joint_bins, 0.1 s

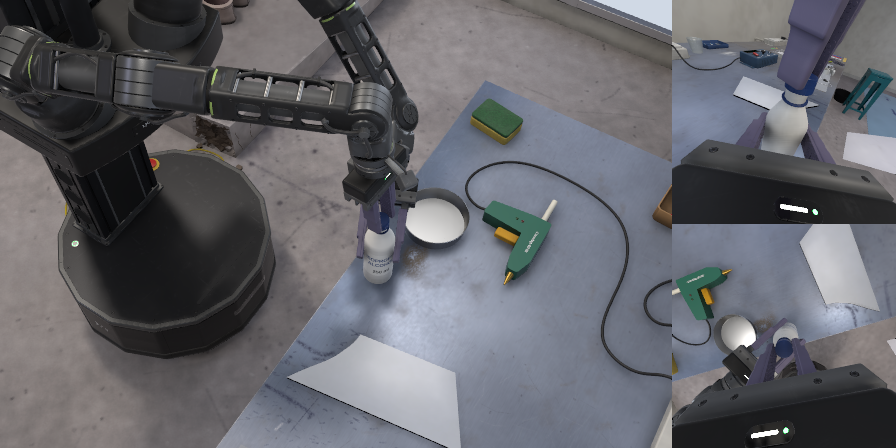R joints -7 66 26 37 -44 81 -150, 701 -55 186, 12 3 -99, -9 -100 -4, 28. L joints -8 68 -14 72 91 51 45, 708 -68 89, 38 -85 -37, -91 -41 0, 53. Torso joints 559. Camera 1040 -715 1301, -30 46 -84, 84 54 0

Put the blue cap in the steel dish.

123 127 114 125 141 128 124 47 128 128 128 128 128 128 128 114 128
